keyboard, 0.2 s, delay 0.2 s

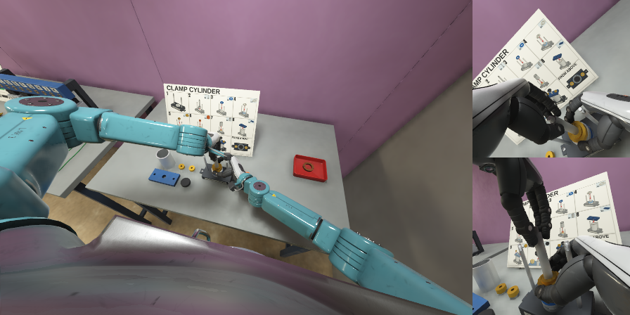R -81 558 352, -83 50 23, 15 -19 97, 33, tips 17 23 124, 21 66 125, 4 75 126. L -81 481 357, 0 100 0, -10 0 -99, 13, tips 15 -31 124, 24 -58 125, 6 -61 126. Base. Head 14 54. Camera 634, 0 81 58, 100 0 0

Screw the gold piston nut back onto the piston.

R> f1 x15 thumb 0 -2 0 index 0 1 0 L> f1 e18 z10 thumb 0 -3 0 middle 1 0 -1
